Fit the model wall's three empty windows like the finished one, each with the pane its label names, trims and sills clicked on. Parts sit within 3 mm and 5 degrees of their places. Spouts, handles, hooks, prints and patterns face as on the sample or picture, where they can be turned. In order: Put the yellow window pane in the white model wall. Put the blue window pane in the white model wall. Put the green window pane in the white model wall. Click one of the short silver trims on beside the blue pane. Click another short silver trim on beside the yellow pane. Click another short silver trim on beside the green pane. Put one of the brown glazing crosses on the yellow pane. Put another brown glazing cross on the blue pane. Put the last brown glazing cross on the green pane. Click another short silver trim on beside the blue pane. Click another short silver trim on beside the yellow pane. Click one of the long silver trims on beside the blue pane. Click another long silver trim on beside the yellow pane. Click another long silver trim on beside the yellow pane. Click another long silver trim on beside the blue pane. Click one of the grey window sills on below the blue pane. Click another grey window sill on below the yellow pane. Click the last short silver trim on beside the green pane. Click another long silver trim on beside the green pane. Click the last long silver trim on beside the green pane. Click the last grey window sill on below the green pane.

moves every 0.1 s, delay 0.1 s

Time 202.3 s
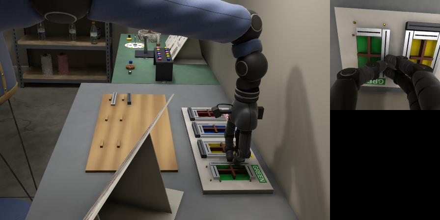C526 R554628444500600500494500600000t500491676i515509677m485509677e452518410

R499517501
R499519501
R500500501500500500500
hold
R499500501
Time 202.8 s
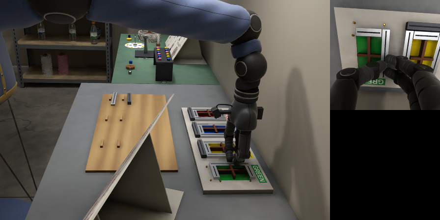C526 R554628444500600500494500600000t500491675i515509677m485509677e452518410

hold
hold
hold
R498498501
R498497501
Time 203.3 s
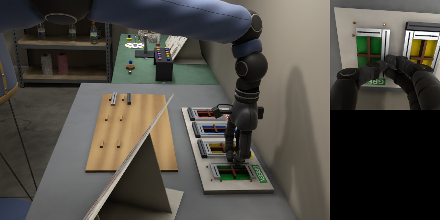C526 R554628444501600500494500600000t500491675i515509677m485509677e452518409

R498496501
R498495501
hold
hold
hold
Rt500510495i500492497m500492497
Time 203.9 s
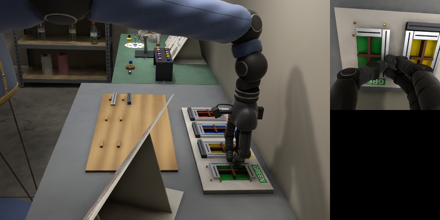C526 R554628444501600500494500600000t500492676i515509677m485509677e451517408

R499496501t500502498i500498499m500498499
R499495501t500493500i500506500m500506500
R499494501t500490501i500508500m500508500
R499493501t500490502i500508501m500508501
R498493502i500505501m500505501
R495490505t500489500i500511500m500511500
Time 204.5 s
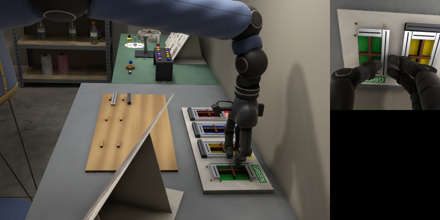C526 R554625444501600500494500600011t500482676i515516678m485516678e451517409

R490489511t500482500i500518500m500518500
R481492520t500476500i500524500m500524500
R473496529t500474500i500527500m500527500e497494496
R467498536500500501500t500474500i500527500m500527500e495486500
R463499539500501501500e495486501
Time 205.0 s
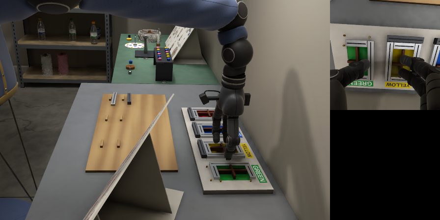C526 R545622454501600500494500600069t500453677i515544678m485544678e449513406

R462499540i500511500m500511500e497493499
R463499540e499498499
R463499540
R462499540501501501500t500499500
R463498541e502500505
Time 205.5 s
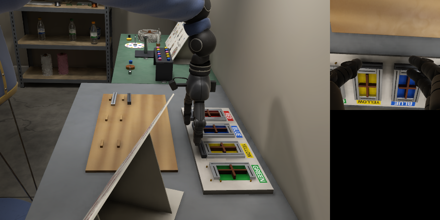C526 R525622476501600499495501600097t500440677i515559678m485559678e446507406

R463498541e503499508
R463498541e504501509
R463499540501501501500e505502510
R463499540e504492517
R463499540e502484522
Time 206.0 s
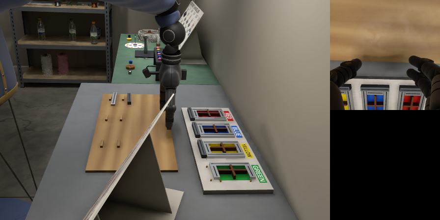C526 R505622498500600500497500600098t500439677i515559678m485559678e448505410

R462499541e503489521
R463499540e506499520
R464499540500501501500e508502521
R463499540e508502523
R463499540e508502525
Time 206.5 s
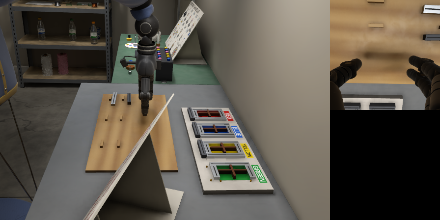C526 R486622520500600500498500600098t500439677i515559678m485559678e450500422

R463499540501500500500e507502525
R463499540501501500500e507503527
R463501540e508504530
R466504537e508506530
R470507532e507508527
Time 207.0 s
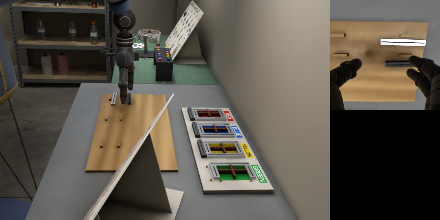C526 R466623542501600500499500600098t500439677i515559678m485559678e454500438

R478506523e505508519
R487504514501501501500e503505510
R494502506e502505503
hold
hold
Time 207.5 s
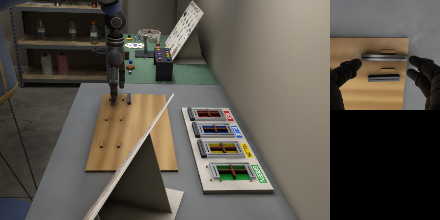C526 R458626551500600501500499600098t500439677i515559678m485559678e456502448

hold
R499502501500499500500
R499506500
R499507499
R500506500
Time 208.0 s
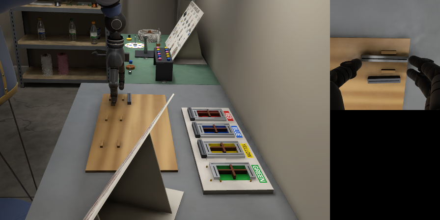C526 R458628551500600501499499600098t500439677i515559678m485559678e457503448

R500505501
R499503501
R499501501
Rt500504500i500496500m500496500
R499500501t500512500i500488500m500488500
hold
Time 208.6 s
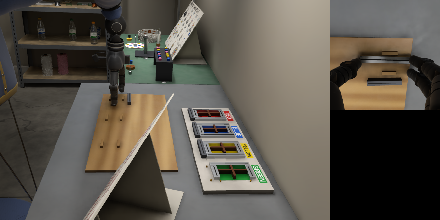C526 R458630550500600501499499600097t500439677i515559678m485559678e458505448

Rt500510500i500490500m500495500
Rt500497500i500499500m500499500
Rt500501500i500495500m500496500
Rt500507499i500491499m500491499
Rt500512499i500488499m500488499
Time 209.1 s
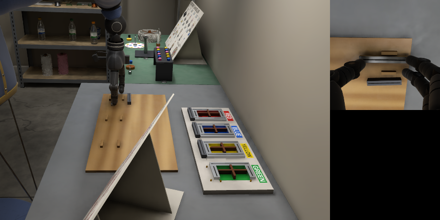C526 R458630551500600501499499600080t500448677i515553678m485548678e457505448

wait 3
Rt500510499
Rt500509499i500488499m500501500
Rt500508499i500489499m500502500
hold
R499500501t500507500m500502500
R499498501t500508500m500501500
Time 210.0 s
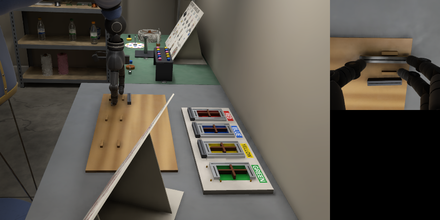C526 R458630550500600501499499600075t500449676i515554678m485539677e457505448

R499495501t500509499i500488499m500500499
R499491501t500510499i500487499m500498500
R500487500
R503485496500503500500t500510499
R507485490500507500500
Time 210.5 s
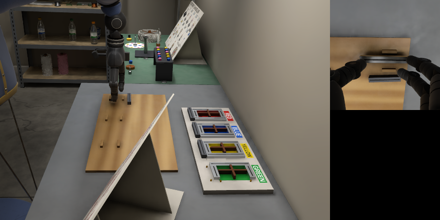C526 R459626550500600501499499600074t500449676i515554678m485538677e457503447

R515487480499511500500t500509499i500488499m500501500
R523490471499513500500t500508499e495497471
R528494464500514500500t500507499i500489499m500502500e494500465
R531498459500515500500e493503462
R532500457499514500500
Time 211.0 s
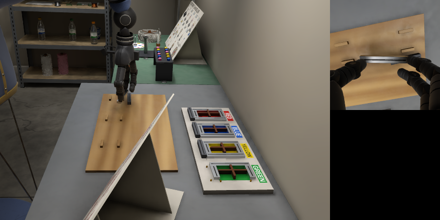C526 R470621535500600501522499598075t500449676i515554678m485539677e454501434

R532499458499514499500
R531499458499515499500t500509499i500488499m500499500
R532499458499515500500i500487499e491502470
R532498458499514500500e487488477
R532498458499514499500e487488480
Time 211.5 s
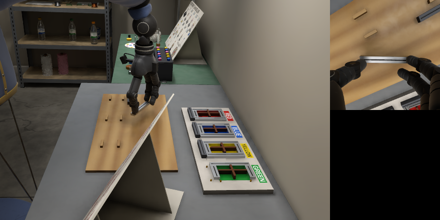C526 R488621510500600501548499588075t500449676i515554678m485539677e449503415

R532498458500514499500i500488499e490498477
R532499458500514499500e493506477
R532499457499514499500e494508479
R531499458499514500500t500507500m500501500e495508483
R532499458499515500500e496508485
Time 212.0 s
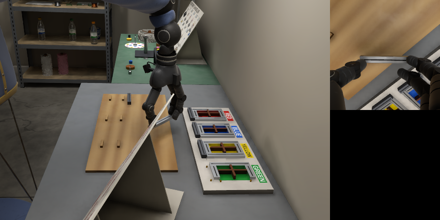C526 R505621486500600501570499572074t500450676i515554678m485538677e443501403

R532498458499515499500i500489500e496508486
R532498459499514499500t500508499i500488499e497508488
R532498458499514499500t500509499m500499500e498509490
R532499458499514499500t500510499i500487499m500498500e500509493
R532499458499514499500e501509495
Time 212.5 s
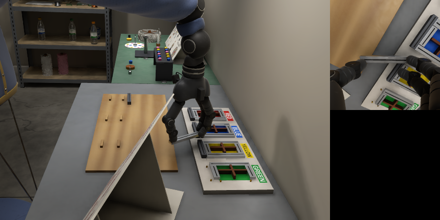C526 R523621462500600501587500550074t500450677i515554678m485539677e440505396

R532498458499514499500t500509499m500499500e502509497
R532498458500515499500t500508499i500488499m500501500e504511499
R532499459500515499500t500507499e506512502
R532500458499514499500i500489499m500502500
R529502462499514499500t500506499
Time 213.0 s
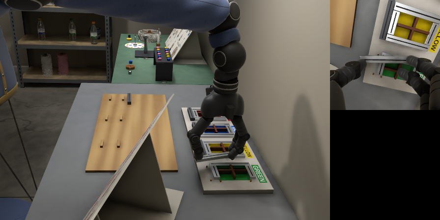C526 R541621437500600501597499524074t500450676i515554678m485538677e441509394

R525504468499514499500
R517504477499511499500t500508499i500488499
R510502487499508499500t500509499m500499500
R504500495499505499500t500510499i500487499m500498500
hold
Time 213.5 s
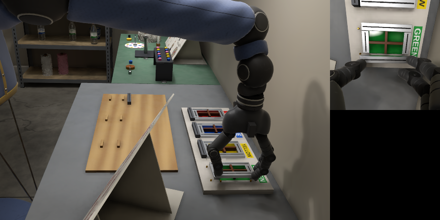C526 R551623423501600501600499503075t500449676i515554678m485539677e445516396

hold
Rt500509499i500488499m500501500
Rt500507500i500489499
R499500501m500502500
R499502502
R499503502t500508499
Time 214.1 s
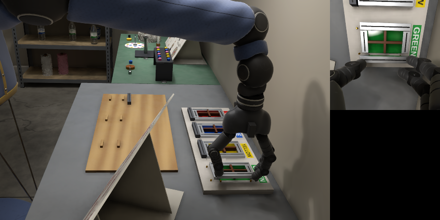C526 R551623423501600500600499503075t500449676i515554678m485539677e445516396

R499503502t500509499i500487499m500499500
R499503502t500510499m500498500
R499503502
R499503502
R499503502t500509499
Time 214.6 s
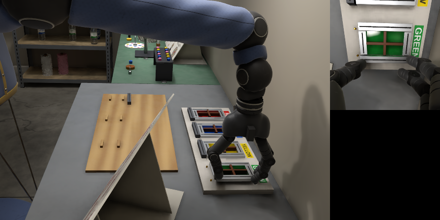C526 R551626424501600500600499503074t500450676i515554678m485538677e445517396

R499503501e503503504
R499504501t500507499i500489499m500501500
R499505501m500502500
R499507501
R499509501t500506500i500490500
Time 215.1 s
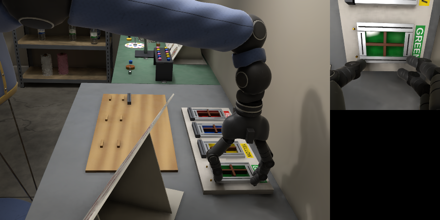C526 R551627424501600500600499503075t500449676i515554678m485538677e446518397

R498510501
R498512501t500509500i500489500m500499500
R498515501
R499516501i500488500
R499518501
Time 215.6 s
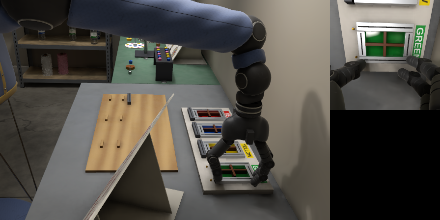C526 R551628424502600500600498503075t500449676i515554677m485539677e446518397

R498520501
R499500501t500509500i500489501
hold
hold
hold
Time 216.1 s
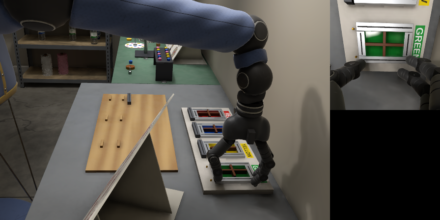C526 R552628424501600500600499503076t500448676i515552678m485538677e446519397

hold
R499501501
R498500501t500511499i500488499m500499500
R498499501
R499498501
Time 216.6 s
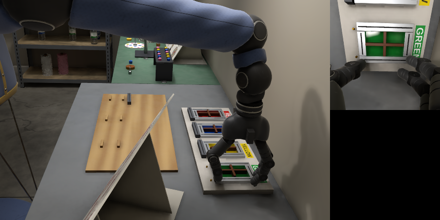C526 R551628424501600500600499503075t500449676i515553678m485538677e446518397

R499497501t500510499
R499496501
Rt500509499i500489499m500501500
Rt500508499
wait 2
R499497501t500507500i500490500m500501500
R499498501t500502500i500495500m500508501
Rt500494500i500502500m500516501
Rt500491500i500506500m500519501
R498497501t500490500
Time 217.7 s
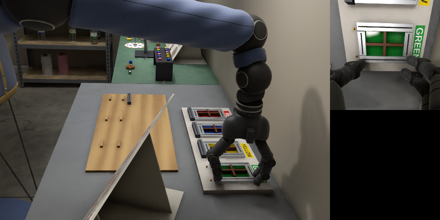C526 R551627424501600500600499503082t500447676i515554678m485549678e446518396

R499496501t500495500
R499493501
R498491502500499500500t500506500i500496500m500497500
R495489506500496500500t500513500i500489500m500489500
R492488512500493500500i500489500
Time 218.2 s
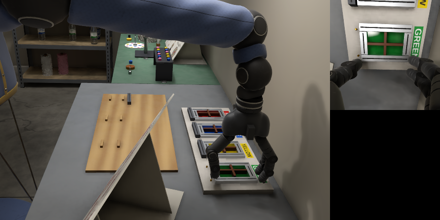C526 R551625424501600500600499504092t500443677i515557678m485557679e445517396

R485491522500489500500t500499500i500500499m500500499e498490502
R478496532500485500500t500504500i500496500m500497500
R473498539500484500500t500503500m500496500
R471499543500485501500i500496500m500496500
R470499544500485501500t500510499i500492499m500491499
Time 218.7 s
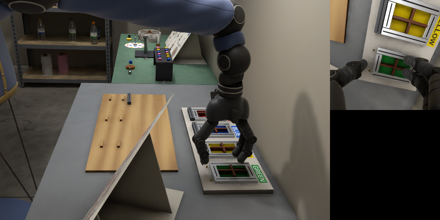C526 R541622440502600500596498528074t500452677i515548678m485548678e442511395

R470499545500484500500t500502500i500498500m500498500e501494506
R470498544500484500500t500498500e501493507
R470498545501484501500e503494509
R470499545501484501500m500501500
R470499544500485501500t500499500
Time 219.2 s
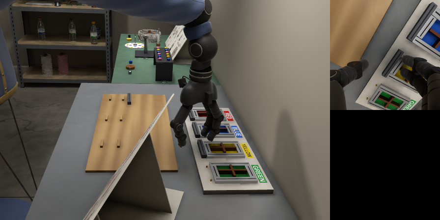C526 R525622464501600500583499556070t500453676i515545678m485545678e442506397

R470499544500485501500
R470498544501484501500e505496515
R470498544501484500500e505495516
R470498544501484500500e506495518
R470499544501485501500
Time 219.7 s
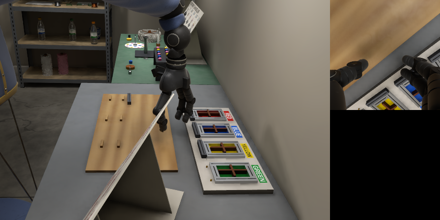C526 R509622488501600500563499578070t500453676i515545678m485546678e444502405

R470499544500485501500
R470499544500484500500
R471499544501484500500e507496525
R470499544501485501500e507495527
R470499544500485501500
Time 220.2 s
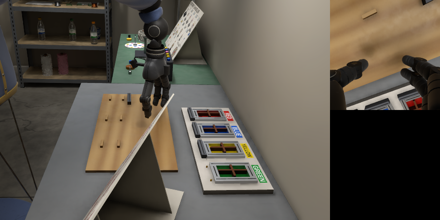C526 R494622512501600501537499593070t500453676i515545678m485546678e448499418

R470499544500484500500
R470499544501484500500
R470499544501485500500e506498532
R471501543501485501500e505497535
R473503540500484501500
